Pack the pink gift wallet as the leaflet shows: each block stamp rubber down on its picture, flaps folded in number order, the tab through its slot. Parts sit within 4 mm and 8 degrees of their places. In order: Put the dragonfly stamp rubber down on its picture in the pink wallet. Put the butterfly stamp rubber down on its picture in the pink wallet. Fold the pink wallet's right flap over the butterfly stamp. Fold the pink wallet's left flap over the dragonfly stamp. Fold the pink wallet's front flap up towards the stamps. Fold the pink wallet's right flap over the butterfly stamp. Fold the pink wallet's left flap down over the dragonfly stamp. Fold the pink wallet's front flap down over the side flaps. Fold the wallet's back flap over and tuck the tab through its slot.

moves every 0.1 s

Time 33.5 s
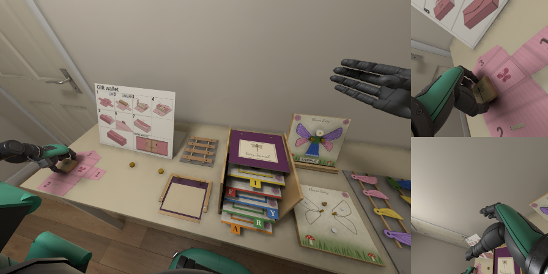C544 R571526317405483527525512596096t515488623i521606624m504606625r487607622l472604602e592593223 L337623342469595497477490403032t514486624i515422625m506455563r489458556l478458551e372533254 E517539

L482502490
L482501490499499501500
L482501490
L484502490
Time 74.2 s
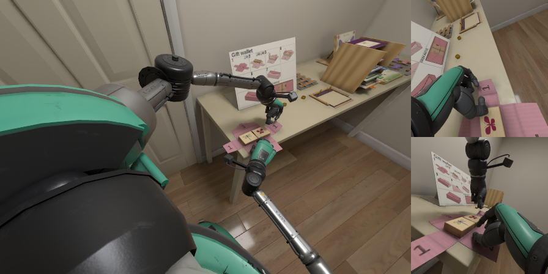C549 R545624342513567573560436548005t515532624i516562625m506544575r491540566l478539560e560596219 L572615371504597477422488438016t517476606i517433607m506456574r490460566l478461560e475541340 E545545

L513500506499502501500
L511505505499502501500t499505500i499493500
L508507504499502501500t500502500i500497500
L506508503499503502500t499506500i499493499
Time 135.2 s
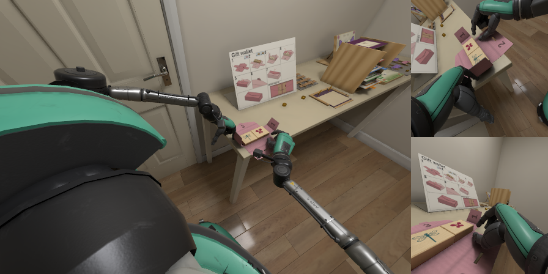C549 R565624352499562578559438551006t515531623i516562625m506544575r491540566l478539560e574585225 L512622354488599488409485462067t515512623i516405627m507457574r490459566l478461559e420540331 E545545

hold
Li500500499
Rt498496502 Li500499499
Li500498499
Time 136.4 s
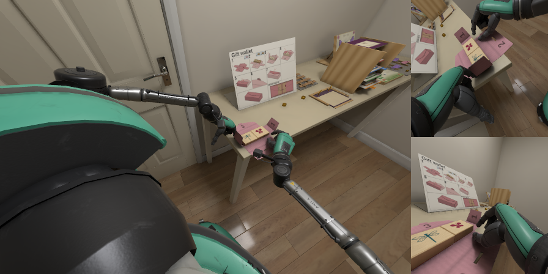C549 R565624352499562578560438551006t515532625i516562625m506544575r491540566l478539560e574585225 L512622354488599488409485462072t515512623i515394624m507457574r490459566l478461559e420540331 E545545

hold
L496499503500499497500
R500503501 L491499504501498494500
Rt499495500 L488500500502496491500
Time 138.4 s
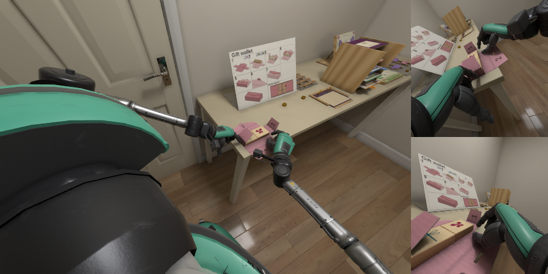C549 R565624352499562578559437551005t515533624i516562625m506544575r491540566l478539560e574585225 L517624344521598496415516450071t515512623i515396624m507457574r490459566l478461559e413538327 E545545

hold
hold
Rt497492502 Li500497499
Rt496491502
Li500496499
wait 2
Li501496498
hold
Li501495498
Li500494498
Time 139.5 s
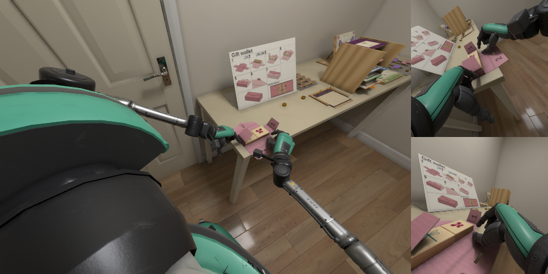C549 R565624352499562578559437551005t515532625i516562625m506544575r491540566l478539560e574585225 L517624344521598496415516450071t515512623i516397625m507457574r490459566l478461559e413538327 E545545

Rt497490501 Li500493497
hold
hold
Li500494498
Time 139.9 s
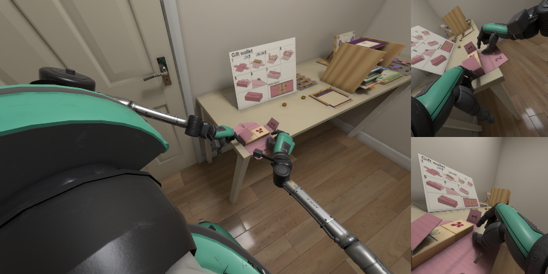C549 R565624352499562578559437550006t515532624i516562625m506544575r491540566l478539560e574585225 L517624344521598496415516450071t515513623i516395624m507457574r490459566l478461559e413538327 E545545

hold
hold
hold
L497499499
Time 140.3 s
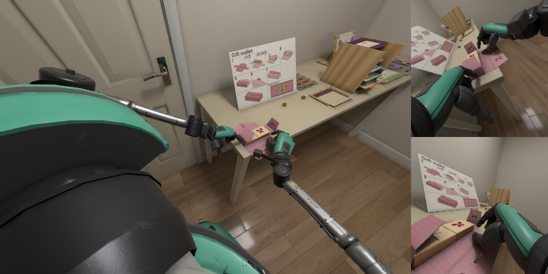C549 R565624352499562578559437550006t515532624i516562625m506544575r491540566l478539560e574585225 L517624344521598496415516450073t515513623i515392623m507457574r490459566l478461559e413538327 E545545

Rt496490501 L493499497
R500503500 L490499495
L490498495t500499500i500503501
L492492499498500502500i500505502
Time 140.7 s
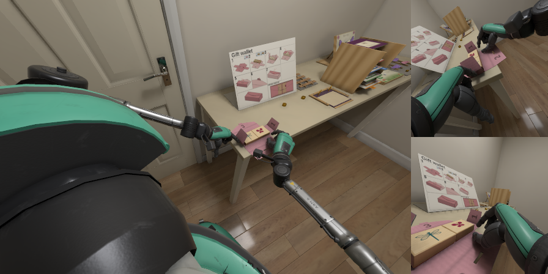C549 R565624352499562578559437550006t515532624i516562625m506544575r491540566l478539560e574585225 L514623343521598496415516450074t515512623i516390622m507457574r490459566l478461559e411537325 E545545

L495485502497501504500t500498500i500506502
L498477505496501505500t500499500i500503501
L500472506495501506500t500498501i500503501
L505470509495501507500
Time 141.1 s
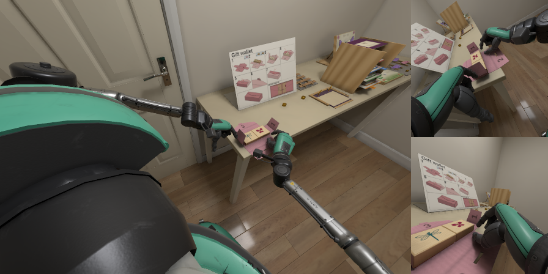C549 R565624352499562578560437550006t515532624i516562625m506544575r491540566l478539560e574585225 L512613344514599490413507450069t515510623i516396624m507457574r490459566l478461559e409534323 E545545

L511470511495502508500t500496501i500504501
L519474515494502508500
L525479519494502508500t499496501i499505501
Rt496491502 L531487521494502508500t499497501i499505501e537511526
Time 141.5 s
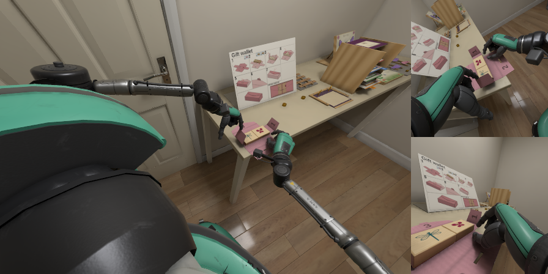C549 R565624352499562578559437550006t515532624i516562625m506544575r491540566l478539560e574585225 L520603350502598482412494453062t515506625i515401625m507457574r490459566l478461559e415536328 E545545

L537493524494502508500t500493502i500509502m500500499r500500498l501500499
L543497527495501508500t500497500i500503500m500500501r500501500l501500501
L548500529494501508500t500499499i500502499
L551501530495501508500r500500501l500500501
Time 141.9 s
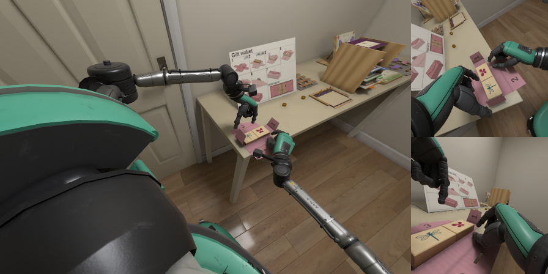C549 R565624352499562578559437550006t515532624i516562625m506544575r491540566l478539560e574585225 L534602359492596474412481456055t515502625i515407626m507457574r490460566l479461560e436541339 E545545

L552501530496502507500t500499499i500502499
L549503529497501506500t500496500i500502500e569504507
L545505527497501505500t500495500i500502500
L542508526499500504500t500498500i500504500
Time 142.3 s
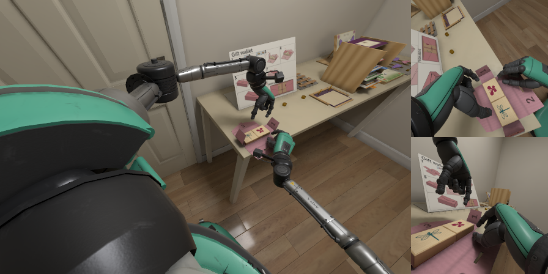C549 R565624352499562578560438551005t515532624i516562625m506544575r491540566l478539560e574585225 L556603370482593467414469460051t515499625i515409625m507457575r490460566l479461560e464543342 E545545

L540510524499500503500i500501500
L530514519t500499500
L520517512501500501500
L509521508
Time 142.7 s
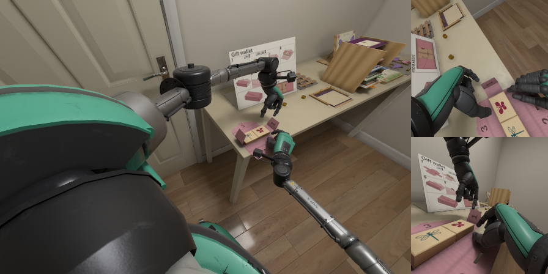C549 R565624352499562578560438550006t515532624i516562625m506544575r491540566l478539560e574585225 L567609376480592466414467461049t515498625i515410625m507457575r490460566l479461560e488545335 E545545

Rt496490501 L505522505
L501522503
L499520500
L495514498
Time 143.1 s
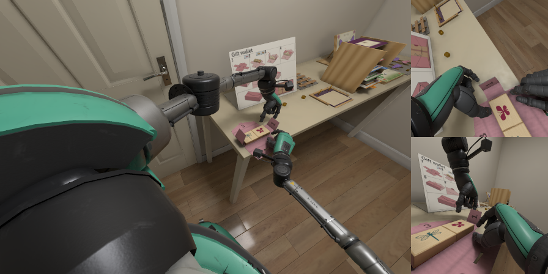C549 R565624352499562578560438550006t515532624i516562625m506544575r491540566l478539560e574585225 L567617376480592467414467461049t515498625i515410625m507457575r490460566l479461560e493549332 E545545

L492509497
L490505496
L489503495
L491500495
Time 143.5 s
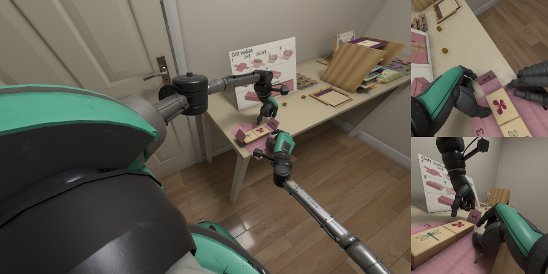C549 R565624352499562578560437550006t515532624i516562625m506544575r491540566l478539560e574585225 L563619375480592467414467460049t515498625i515410625m507457575r490460566l479461560e485550335 E545545

L493496496499500500500
L495493497e490494505
L495492498e490493504
L494493497
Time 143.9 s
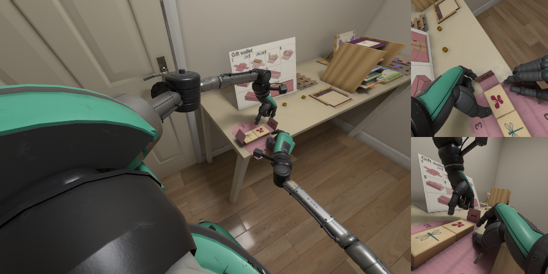C549 R565624352499562578560437550006t515531624i516562625m506544575r491540566l478539560e574585225 L561616373480592467414467460049t515498625i515410625m507457575r490460566l479461560e480549337 E545545

L493493497
L492494496
L492494496
Rt497491501 L491495495
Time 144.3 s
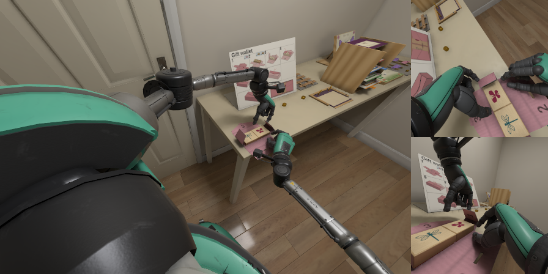C549 R565624352499562578560437550006t515532624i516562625m506544575r491540566l478539560e574585225 L558614372480592467414467460050t515498625i515409625m507457575r490460566l479461560e475548339 E545545

L491496495
L491497496
L493498496
L496499498
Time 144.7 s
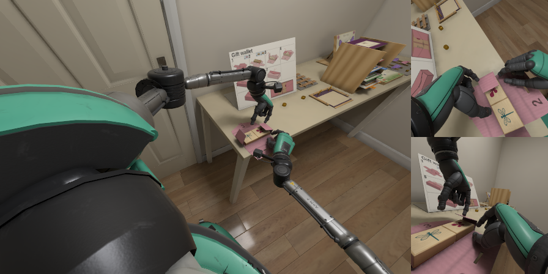C549 R565624352499562578560437551006t515532624i516562625m506544575r491540566l478539560e574585225 L555612370480592467414467460050t515498625i515409625m507457575r490460566l479461560e470547340 E545545

L498500499
hold
Li500501501
hold
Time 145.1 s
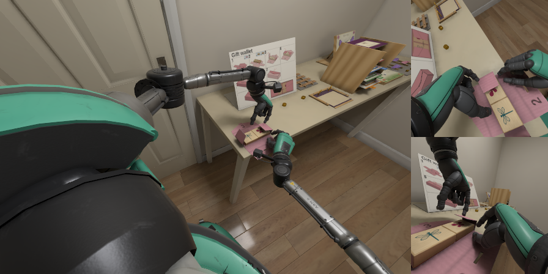C549 R565624352499562578560437550006t515532624i516562625m506544575r491540566l478539560e574585225 L554612370480592467414467460050t515498625i515408625m507457575r490460566l479461560e469547340 E545545

Rt496492502 L499501499
L497501497
L495501495
L494501494499500501500
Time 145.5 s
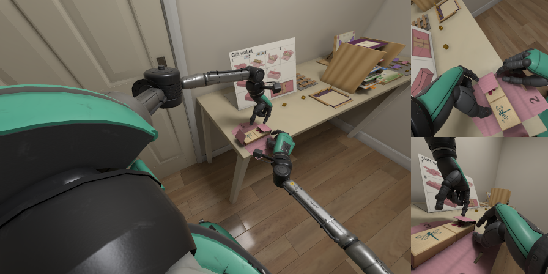C549 R565624352499562578559437551006t515532624i516562625m506544575r491540566l478539560e574585225 L553612369480592467414467460050t515498625i515409626m507457575r490460566l479461560e467547341 E545545

L494502494i501502500
Rt496491501 L496502495498501503500
L497502496i501501499
L499503497
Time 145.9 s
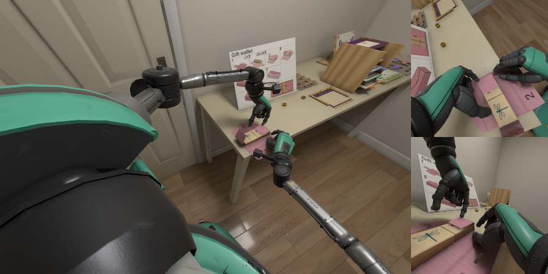C549 R565624352499562578559438551006t515532624i516562625m506544575r491540566l478539560e574585225 L552612367478591466415465461049t515498625i515409625m507457575r490460566l479461560e466547341 E545545

L498504498499500501500
L499504499
L499504499
Li501500501
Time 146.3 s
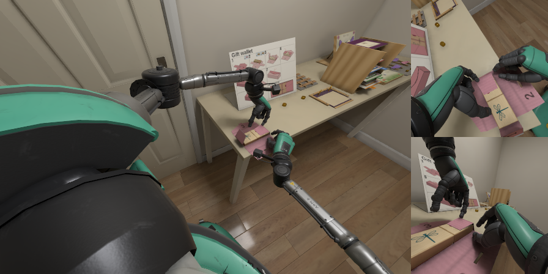C549 R565624352499562578559437551006t515532624i516562625m506544575r491540566l478539560e574585225 L551613367478591466415465461049t515498625i515411625m507457575r490460566l479461560e466547341 E545545

Li501499501
Rt497490501
Li501498500
hold
L500504500i501497500
L502503501
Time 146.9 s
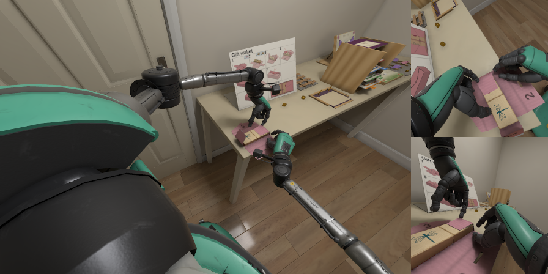C549 R565624352499562578559437550006t515532624i516562625m506544575r491540566l478539560e574585225 L552613367478591466415465461048t515497625i515412625m507457575r490460566l479461560e466547341 E545545

L503503501i501496500
L504502502i501495500
L506502502i501493500
L506502502
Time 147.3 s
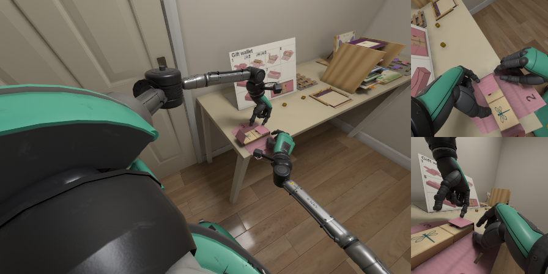C549 R565624352499562578559437550006t515532624i516562625m506544575r491540566l478539560e574585225 L553612368478591465415465461047t515497625i515414626m507457575r490460566l479461560e468547341 E545545

L505502502i501491499
L504503502i501490499
R500499499t496491502 L503504501i501490499
R499494497 Li500493499
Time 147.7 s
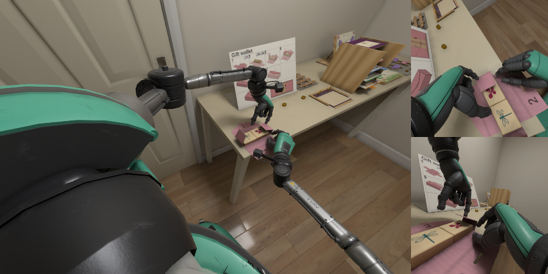C549 R565623352499562578560438551008t514530625i516562625m506544575r491540566l478539560e574585225 L555612369478591465415465461053t515497625i516402625m507457575r490460566l479461560e470547340 E545545

R497491495 Li500499500
R492491493499499499500t498495501e508497495 Li500503500
R483492489499497498500t500499500 Li499505500
R473493485498495496500t502505499 Li499506501
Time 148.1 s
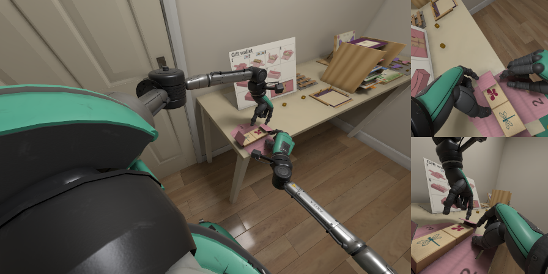C549 R560620348498563577557437553014t512524626i516562625m506544575r491540566l478539560e577584222 L554613368477591465415464462052t515497625i515405625m507457575r490460566l479461560e470547340 E545545

R464495481498494495500t503507499 Li499505501
R460495479498493495500t503507499e504502491 Li500504501
R460495480498493495500e504501493 Li500504500
R462494482497493495500e503500496 Li500504500
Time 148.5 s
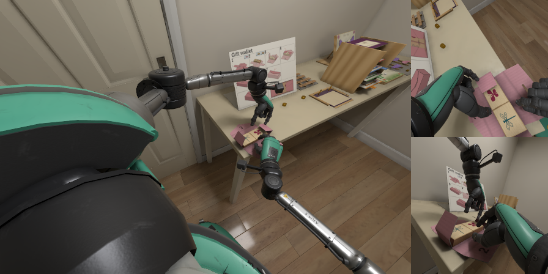C549 R544618340495566575547435560006t515531625i516562625m506544575r491540566l478539560e578585218 L554613368478591465415464462050t515497625i515408625m507457575r490460566l479461560e470547340 E545545

R464496485497493496500e500501498
R465495487497493496500e499500500 Li500503500
R468495491498493496500e497500503
R473494496498495496500e496499506
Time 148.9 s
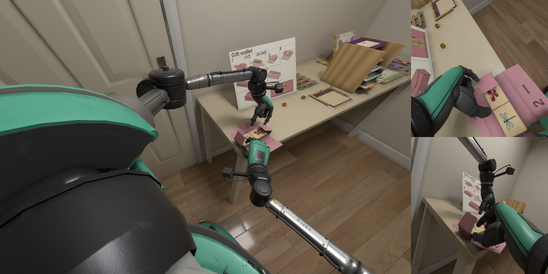C549 R532616336493569572539435565006t515532625i516562625m506544575r491540566l478539560e577586218 L554613368478591465415464462049t515497625i515410625m507457575r490460566l479461560e470547340 E545545

R481495505499497498500e494499511
R487495514
R491497519 Li500500501
R492497519
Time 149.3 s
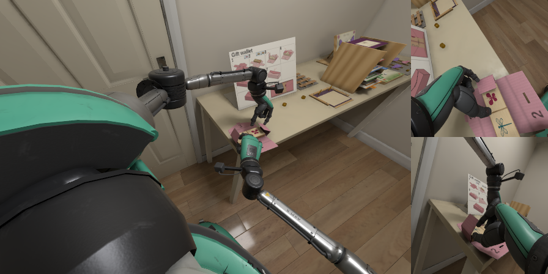C549 R526615341492569571536435567006t515532625i516562625m506544575r491540566l478539560e574585223 L554613368477591465415464462049t515497625i515411626m507457575r490460566l479461560e470547340 E545545

R495498513 Li500499500
R498499505
Li499499500
hold
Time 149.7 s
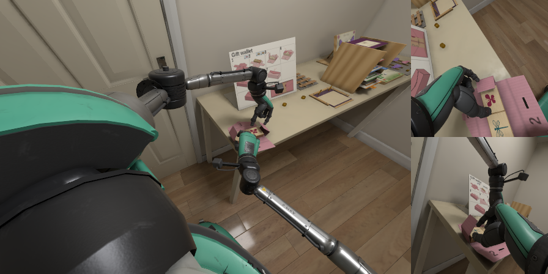C549 R525614344492569572536435567006t515532625i516562625m506544575r491540566l478539560e572585226 L554613368477591465415464462049t515497625i515410626m507457575r490460566l479461560e470547340 E545545

Li500499500
hold
hold
L500499499
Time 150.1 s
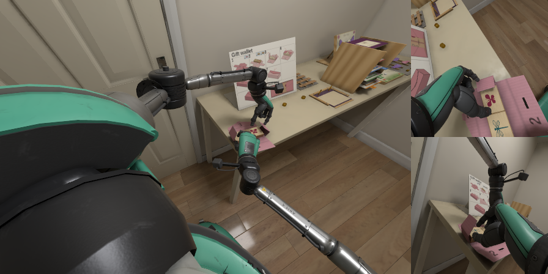C549 R525614343492569572536435567006t515532625i516562625m506544575r491540566l478539560e572585226 L554613368477591465415464462049t515497625i515409626m507457575r490460566l479461560e470547340 E545545

hold
hold
hold
R495500498500501500500 L502497501
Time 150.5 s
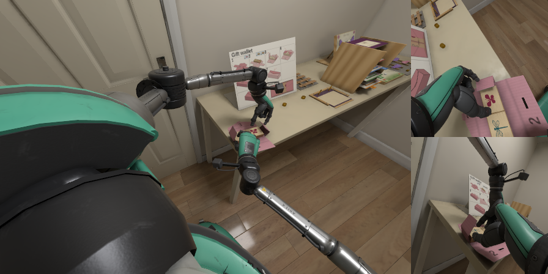C549 R525614343492569572536435567006t515532625i516562625m506544575r491540566l478539560e572585226 L554613368477591465415464462049t515497625i515409625m507457575r490460566l479461560e470547340 E545545

R490500497 L504495503
R485499496500502500500 L503495505
R484499496500503500500e489503505 L500497507501501500500t500503500i500497500
R486500498500504500500 L495498511501503499500t500504500i500496500
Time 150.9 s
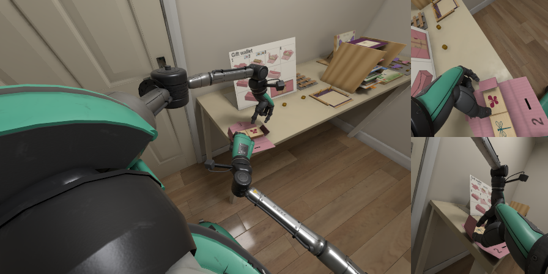C549 R520614342494569572538435566006t515532625i516562625m506544575r491540566l478539560e569587227 L555611370477591465415464462050t515498625i515409626m507457575r490460566l479461560e472547340 E545545

R490500501500503500500 L491499515501504497500t500503500i500497500
R494500505500502500500 L488501512502504496500t500506500i500494500
R496499509500502500500 L486502506502505496500t500503500i500497500
R497498513500502500500 L479506499502506496500t500508499i500493499e473500503
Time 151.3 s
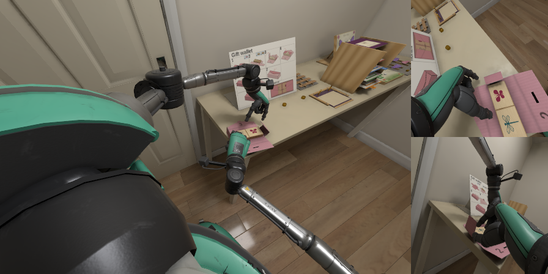C549 R517614344497569572540435565006t515532625i516562625m506544575r491540566l478539560e565587229 L551612375479593469411469466060t515504625i515402626m507457575r490460566l479461560e468548340 E545545

R497498515 L473511496502506496500t500503500i500497500e466501502
R498499513500501500500 L472513494501505496500t500507499i500494499e467502501
R498499509500501500500 L478513494t500501500i500499500
L486513495500501499500t500504499i500497499
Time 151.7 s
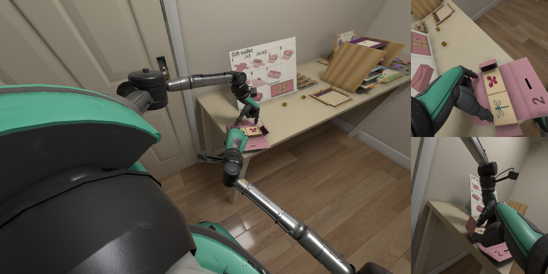C549 R516614349498569572541435564006t515532625i516562625m506544575r491540566l478539560e561586233 L541616373482594472408474472068t515510624i515397625m507457575r490460566l479461560e456548341 E545545

R500499502 L492512496
L496509497
R500500500 L498506499
L500503500
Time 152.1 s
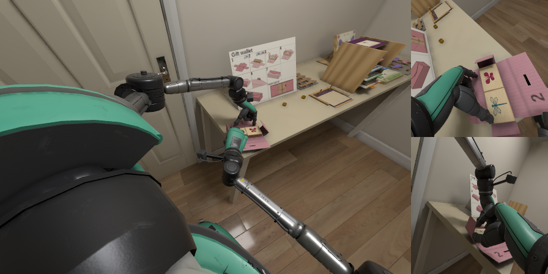C549 R516614350498569572541435564006t515532625i516562625m506544575r491540566l478539560e561586233 L539620372482595473407475472071t515512623i515395624m507457575r490460566l479461560e454549340 E545545

L500502499
Li500499500
hold
hold
R501500495
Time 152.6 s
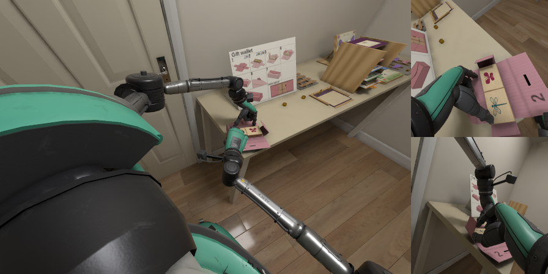C549 R516614350498569572541435564006t515532625i516562625m506544575r491540566l478539560e561586233 L539620372483595473407475472071t515513623i515396624m507457575r490460566l479461560e453549340 E545545

R501500490 Li500498499
R502500488
R502499489
R501500493 Li501497499
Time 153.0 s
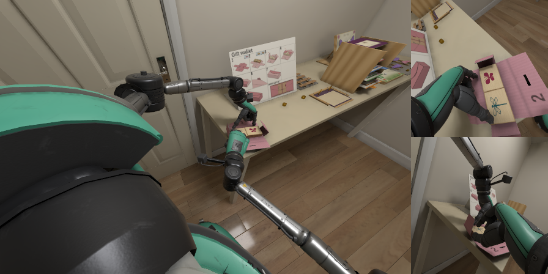C549 R517614345498569572541435564006t515532625i516562625m506544575r491540566l478539560e563588230 L539620372483595473407475472071t515513623i515396624m507457575r490460566l479461560e453549340 E545545

Li501496499
R500500500 L499502500
hold
Li500497499
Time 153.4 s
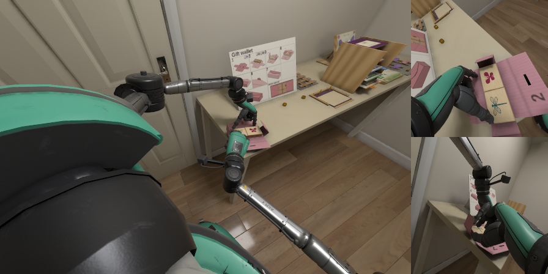C549 R517614345498569572541435564006t515532625i516562625m506544575r491540566l478539560e563588230 L539620372483595473407475472072t515513623i516394624m507457575r490460566l479461560e454549340 E545545

hold
hold
R501500501
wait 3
R501500500 L501502499
R502500499 L502502498 B500502500
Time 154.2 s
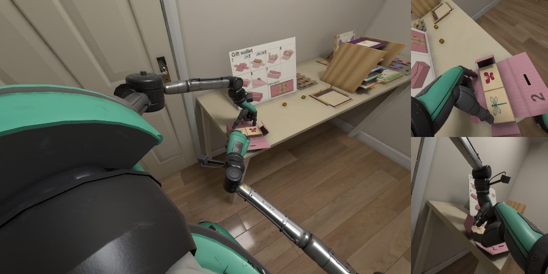C549 R517614345498569572541435564006t515532625i516562625m506544575r491540566l478539560e563588230 L539620372483595473407475472072t515513623i516394624m507457575r490460566l479461560e453549340 E545545

R504500497 L503502496 B500504500
R505500496e507498497 L505502495i500498499 B500506500
R506500495e508498496 L506502494 B500508500
R507500493e509499494 L508502492 B500510500
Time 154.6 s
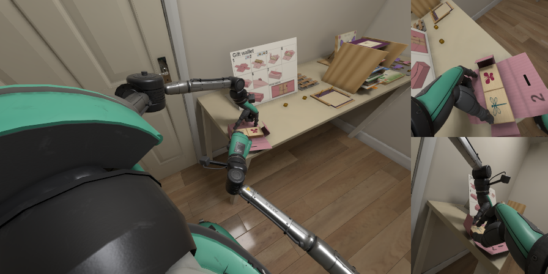C549 R519614343498569572541435564006t515532625i516562625m506544575r491540566l478539560e566587229 L541620371483595473407475472072t515513623i515394623m507457575r490460566l479461560e454550341 E545545

R509501491 L509502490 B500512500
R509500491 L510502489 B500514500
R511500490 L511502489 B500515500
R511500490 L512502488 B500516500
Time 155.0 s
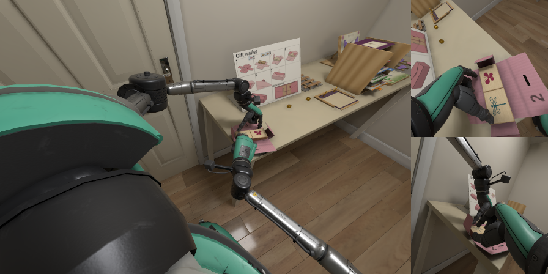C549 R523614339498569572541435564006t515532625i516562625m506544575r491540566l478539560e569588225 L544620367483595473407475472072t515513623i515394623m507457575r490460566l479461560e456550341 E545545

R512500489 L512502487i501499500 B500516500
R513500488 L513502487 B500517500
R513500488e513497489 L513502487 B500517500
R513500488 L513502486 B500517500
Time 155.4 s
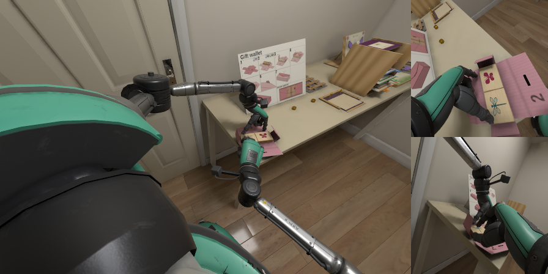C549 R527614335498569572541435564006t515532625i516562625m506544575r491540566l478539560e573588220 L549620363483595473407475471072t515513623i515394624m507457575r490460566l479461560e458550341 E545545

R513500489 L513502487i501499499 B500517500
R512500488 L513502487 B500516500
R511500489 L512502488500501501500i501500499 B500515500
R510500490 L510502488i501501500 B500514500
